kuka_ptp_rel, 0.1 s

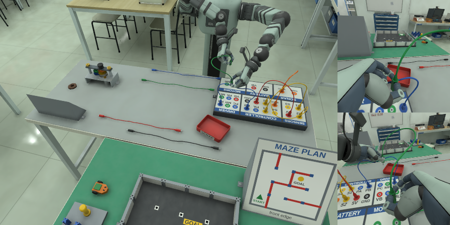R joints 128 -5 64 99 50 24 64, 537 145 184, 32 72 -62, 88 -46 -8, 2, tips 16 28 90, 15 47 91, 6 38 53, -8 36 47. L joints 109 35 64 64 24 -17 -10, 715 159 185, 12 -75 -65, -97 -22 8, 3, tips 15 -28 90, 15 -48 91, 5 -38 53, -9 -36 47. Torso joints 645. Base. Camera 1630 155 925, -65 -23 -73, -29 96 -5

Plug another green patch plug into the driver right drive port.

R: PTP_REL {A1 -2.66, A2 -2.01, A3 -2.15, A4 -0.23, A5 -0.14, A6 4.47, A7 1.89}
R: GRIP(0.0)
L: PTP_REL {A1 -3.64, A2 1.03, A3 0.31, A4 1.11, A5 -4.76, A6 2.58, A7 -0.56}
L: GRIP(0.0)
